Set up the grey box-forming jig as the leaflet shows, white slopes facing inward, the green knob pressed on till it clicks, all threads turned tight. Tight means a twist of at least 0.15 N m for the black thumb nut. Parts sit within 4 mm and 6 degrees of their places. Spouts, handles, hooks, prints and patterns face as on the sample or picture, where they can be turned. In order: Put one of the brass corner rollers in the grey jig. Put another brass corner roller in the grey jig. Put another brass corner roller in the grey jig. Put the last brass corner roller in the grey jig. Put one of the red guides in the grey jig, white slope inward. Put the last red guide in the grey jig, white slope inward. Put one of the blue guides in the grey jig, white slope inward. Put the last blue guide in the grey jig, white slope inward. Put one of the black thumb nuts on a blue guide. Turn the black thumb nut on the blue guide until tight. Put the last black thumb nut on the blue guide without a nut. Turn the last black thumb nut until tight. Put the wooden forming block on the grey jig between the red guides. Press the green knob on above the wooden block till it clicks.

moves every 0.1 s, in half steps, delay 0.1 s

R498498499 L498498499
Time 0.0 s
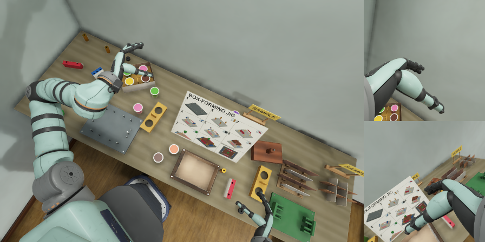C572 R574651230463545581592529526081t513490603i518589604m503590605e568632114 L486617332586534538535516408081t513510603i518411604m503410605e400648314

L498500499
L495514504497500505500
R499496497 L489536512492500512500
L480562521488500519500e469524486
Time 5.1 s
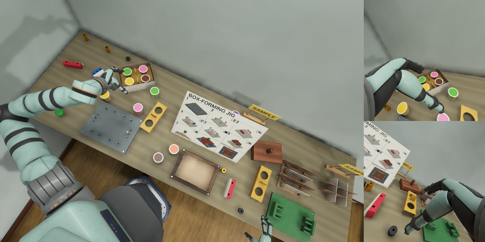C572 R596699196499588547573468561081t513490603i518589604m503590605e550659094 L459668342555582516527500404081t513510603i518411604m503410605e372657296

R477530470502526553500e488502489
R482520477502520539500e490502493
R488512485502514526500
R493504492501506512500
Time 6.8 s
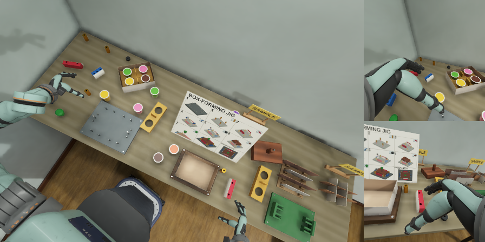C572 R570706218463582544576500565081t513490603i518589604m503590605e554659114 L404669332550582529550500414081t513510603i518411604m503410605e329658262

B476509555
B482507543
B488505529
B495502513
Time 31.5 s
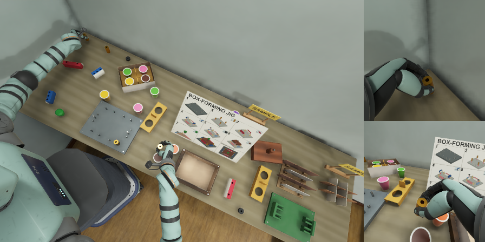C572 R499707281452580537561500579014t513524604i518550605m504552605e507683172 L382728446537578551582500442015t512474604i518446605m503447605e349688344

L528464424500512500500e448516471
L533468414500514500500e447514468
L535470410500514500500e456516468
L532476415500514500500
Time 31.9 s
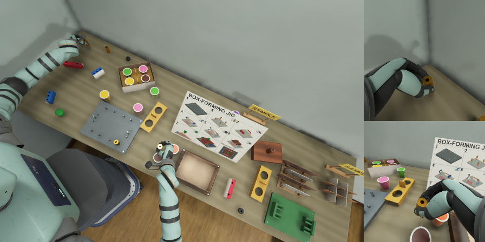C572 R499707281452580537561500579014t513524604i518550605m504552605e507683172 L389721428541578548576500435015t512474604i519446605m503447606e338691337

L527482426500512500500
L522488444498510499500
L514492464
L506496483
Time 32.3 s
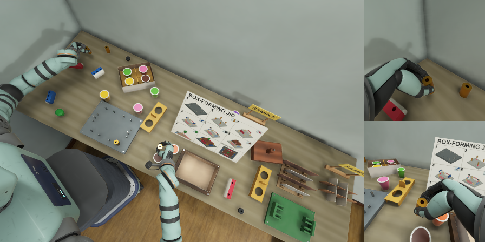C572 R499707281452580537561500579014t513524604i518550605m504552605e507683172 L394719416544578545571500430015t512474604i519446605m503447606e334695332

Lt502484495i499511497m500507497
hold
hold
R499490497e502490501 L499488497501502498500e512512490
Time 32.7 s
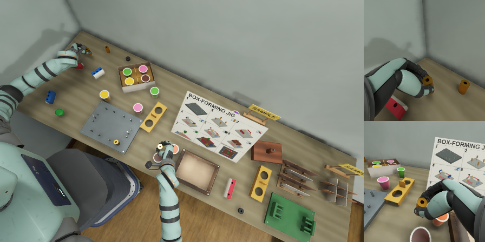C572 R499707281452580537561500579014t513524604i518550605m504552605e507683172 L394719415544578544571500430015t512474605i518447606m503448605e334695332

R499474497e504464500 L499472497e543534466
R497458496501500498500e505442498 L499456497503500499500e573538450
R497450496e503434499 L499450497e590526448
R500450496e502436501 L499450497e599510452
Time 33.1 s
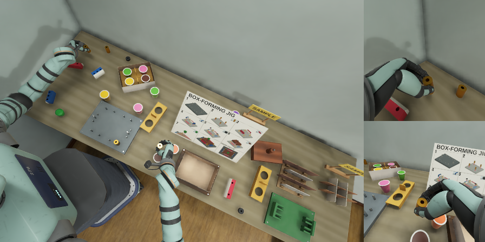C572 R498700281453580538561499579014t513524604i518550605m504552605e508672172 L394711415546577545570499429015t512474605i518447606m503448605e347701323

R501456498e499440502 L499458497e601496458
R500470500e496450503 L501472498e594484458
R500488500499500502500t503516495e496472503 L501490498499498502500e585488465
Re499492502 Le555498481
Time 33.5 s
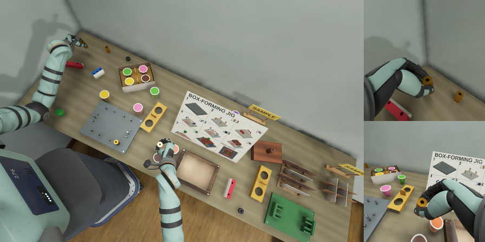C572 R499693281452580537561500579014t513524604i518550605m504552605e508662172 L394705415545577544571499429015t512474605i518447606m503448605e367699314

L501502498
L501496498
hold
hold
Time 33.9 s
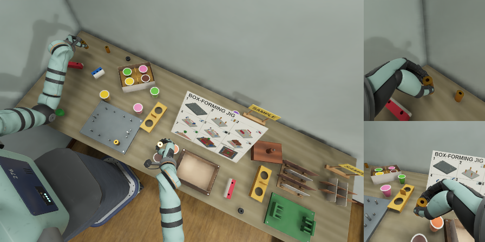C572 R499694281452580537561500579014t514524604i518550605m504551605e508662172 L394705415545578545571500430015t512474605i518447606m503448605e369700313

R489498499 L502494488502502501500
R476502503 L507490477500504500500
R455510508500498500500 L516488456500506500500
R436516514 L523488438500510500500e482518466
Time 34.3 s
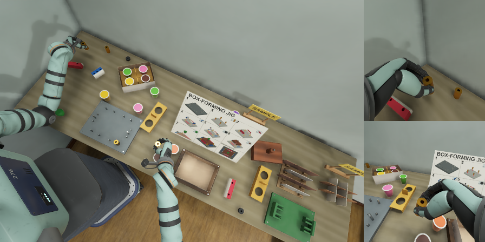C572 R493695282452580537561500579014t514524604i518550605m504551605e507665173 L396704410546578544569500428015t512474605i518447606m503448605e370701309

R420518519500496500500t501515495 L527490422500512500500e453518464
R408518522 L531492410500514500500e442516463
R405518523500496500500 L534496407500514500500e441510465
R405520523500496500500 L535500406498514499500e457510462
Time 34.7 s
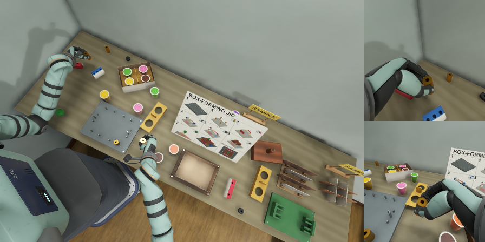C572 R475700287451580535559500581014t514524604i518550605m504551605e502676182 L403703391549578540562501422015t512474605i518447606m503448605e358705301

R405520523502496501500 L537502407498516499500e461508462
R408522522 L537504407500516500500e458504467
R416520519501496498500 L535506406500516500500e461502471
R424518517 L535508406498516499500e472502463
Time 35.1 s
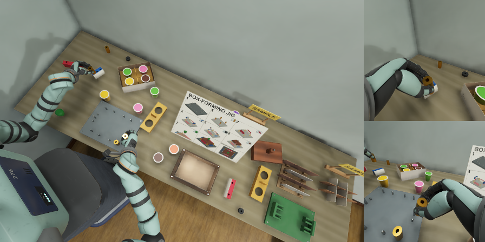C572 R455706293450580535557500582014t514524604i518550605m504552605e492688191 L411705371553578534553501415015t512474605i518447606m503448605e350706293

R444512512500498500500 L535510406498514499500e475500467
R466506505 L535514406498514499500e472498472
R484502501t500515495 L534522407497516501500t503485495i498511496m501508497e475500469
L534528412499516502500e480498465
